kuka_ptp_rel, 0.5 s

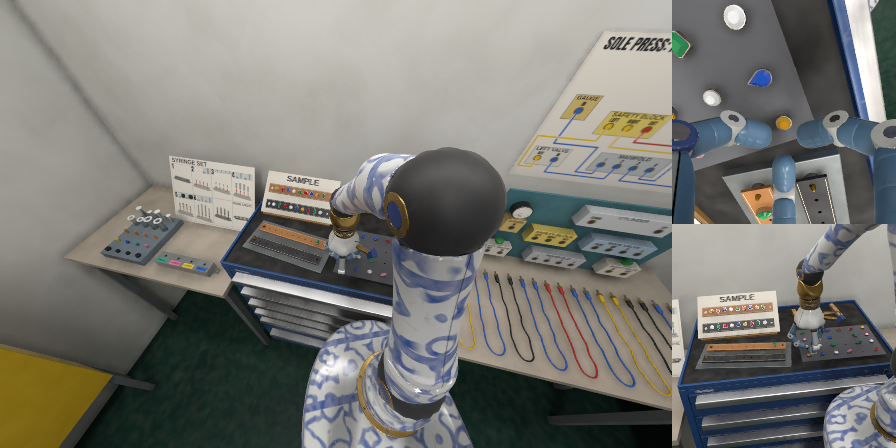R joints -15 10 -7 128 2 43 -98, 395 51 1004, 0 0 -100, -25 97 0, 22, tips 0 -19 132, 17 10 132, -17 10 133. Torso joints 582. Base. Camera 18 138 1605, 66 -11 -74, -17 -99 0

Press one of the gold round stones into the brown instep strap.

PTP_REL {A1 0.46, A2 3.40, A3 0.40, A4 1.53, A5 0.76, A6 -4.91, A7 -0.69}
GRIP(22.2)
